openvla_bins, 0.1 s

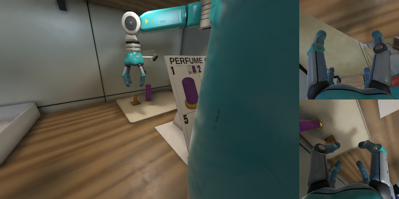R -65 -77 456, 0 91 40, -69 29 -66, 61, tips 0 -37 123, 38 0 123, 0 37 123, -37 0 123. L -276 108 -11, 0 92 39, 51 -33 80, 126, tips 0 73 123, 73 0 123, 0 -73 123, -73 0 123. Base. Head -60 23. Camera 260, 0 -92 -39

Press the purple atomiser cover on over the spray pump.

127 130 124 128 128 128 124 128 128 128 128 128 128 128 128 128 128 128 128 128 128 128 128 128 128 255 128 128 128 128 128 128 128 128 128 128 128 128 128 128 128 128 128
